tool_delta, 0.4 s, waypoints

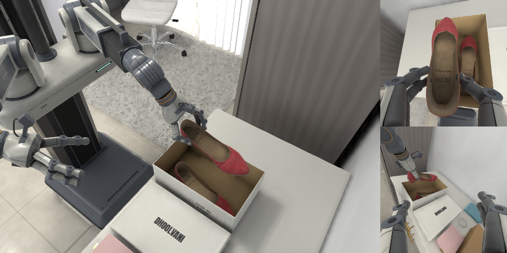R -253 534 378, 92 40 7, 21 -33 -92, 126, tips 0 -75 146, 12 74 147, -12 74 147. L 13 686 576, 51 85 -14, -57 21 -79, 46, tips 0 32 145, 12 -33 147, -12 -30 146. Camera 891, 0 75 66, 100 0 0

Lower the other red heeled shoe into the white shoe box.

R500500500500500500500 L457514567500500500485t500469488i500527492m500524493
